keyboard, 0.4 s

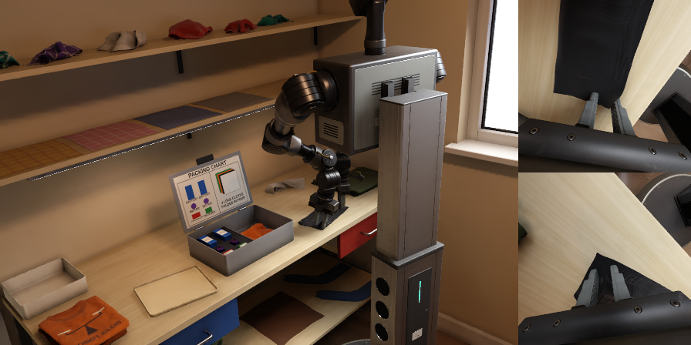R 298 952 1970, 0 100 0, 12 -1 -99, 22. L 184 946 1802, -17 98 12, 80 21 -56, 24. Base. Camera 1746, -3 36 93, 100 7 0

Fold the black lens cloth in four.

R> a1 w6 z14 L> d6 r1 s4 z17
